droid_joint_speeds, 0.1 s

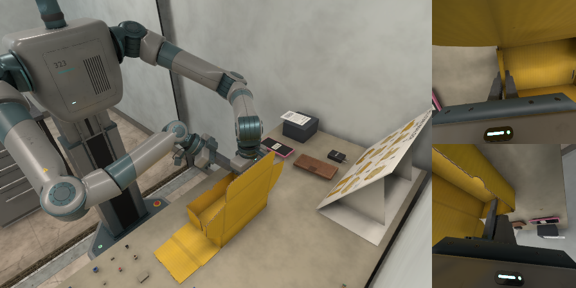R joints 58 6 -82 100 -158 66 53, 615 211 95, 56 50 -66, -67 74 0, 0. L joints 59 31 -64 84 62 -95 43, 662 211 31, 1 0 -100, -5 -100 0, 9. Torso joints 794. Base. Camera 1051 -301 715, -58 56 -60, 73 68 -8

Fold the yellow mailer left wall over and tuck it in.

[-0.01, 0.01, -0.08, -0.05, -0.05, -0.09, 0.06, 1.00, 0.01, 0.02, 0.01, 0.05, 0.02, -0.03, 0.02, 0.96, 0.002, 0.000, 0.000, 0.00]
